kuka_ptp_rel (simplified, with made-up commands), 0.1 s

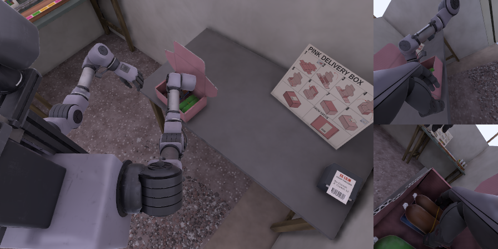R joints 34 -3 64 20 -66 -49, 657 -179 834, 11 -7 -99, 71 71 3, 65, tips 15 5 124, 24 85 125, 5 86 125, -14 85 121, -35 80 110. L joints 54 -4 37 -143 97 78, 603 24 954, 4 -6 -100, 29 95 -5, 31, tips 15 -23 124, 23 -70 125, 5 -70 125, -13 -70 122, -33 -71 109. Torso joints 482. Base. Camera -59 -319 1810, 46 7 -88, 3 -100 -6

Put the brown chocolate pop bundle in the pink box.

R: GRIP(67.3)
R: SET_thumb({thumb_x 0.0, thumb_y -3.7, thumb_z 0.0})
R: SET_index({index_x 0.0, index_y 1.5, index_z 0.0})
R: SET_middle({middle_x 0.0, middle_y 1.6, middle_z -0.5})
R: SET_ring({ring_x 0.0, ring_y 1.6, ring_z -0.4})
R: SET_little({little_x 0.2, little_y 1.2, little_z 0.0})
L: GRIP(32.0)
